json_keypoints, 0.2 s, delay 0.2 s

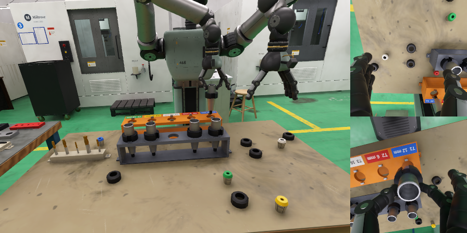R 318 74 249, 1 1 -100, 9 100 1, 32, tips 0 -26 144, 23 78 145, 0 24 146, -23 78 145. L 564 235 265, 0 -1 -100, 0 -100 1, 126, tips 0 76 145, 23 -74 147, 0 -74 147, -23 -74 147. Base. Camera 1208 -100 450, -93 -1 -36, 1 100 -5
{"right": {"points": [317.5, 72.2, 368.9, 315.7, 47.6, 248.5, 320.6, 99.7, 249.2], "thumb": [0.0, -25.9, 144.1], "index": [23.0, 78.0, 144.9], "middle": [0.0, 24.2, 146.1], "ring": [-23.0, 77.8, 145.3]}, "left": {"points": [564.3, 235.7, 385.0, 563.9, 161.8, 265.5, 564.0, 307.9, 264.4], "thumb": [0.0, 75.7, 144.9], "index": [23.0, -74.0, 146.6], "middle": [0.0, -74.0, 146.6], "ring": [-23.0, -74.0, 146.6]}, "base": [0.0, 0.0, 0.000]}

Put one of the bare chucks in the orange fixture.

{"right": {"points": [320.2, 70.6, 318.0, 317.5, 52.8, 197.9, 321.6, 90.4, 198.2], "thumb": [0.0, -3.1, 135.2], "index": [23.0, 77.6, 145.0], "middle": [0.0, -11.6, 129.1], "ring": [-23.0, 77.6, 145.3]}, "left": {"points": [564.8, 235.5, 384.6, 564.4, 161.7, 265.0, 564.5, 307.8, 264.1]}}
